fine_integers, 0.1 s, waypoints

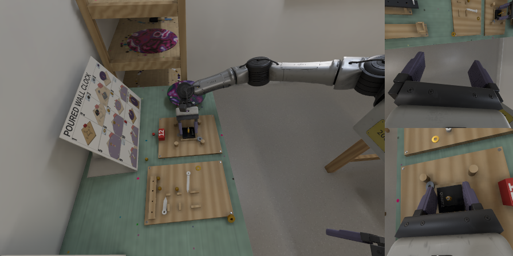R 648 -328 31, 5 77 -63, 100 -7 0, 55. L 467 191 274, 43 -39 -81, -35 -90 25, 94. Base. Camera 719 145 659, -11 -61 -79, -98 18 1
64804,-32766,3066,-17622,-16353,-8347,5471,46661,19079,27406,26711,-3985,7270,9400,0,0,0

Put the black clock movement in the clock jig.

64753,-32748,3062,-17595,-16342,-8354,6971,46655,19090,27409,26712,-3985,7270,9400,-6,8,-1
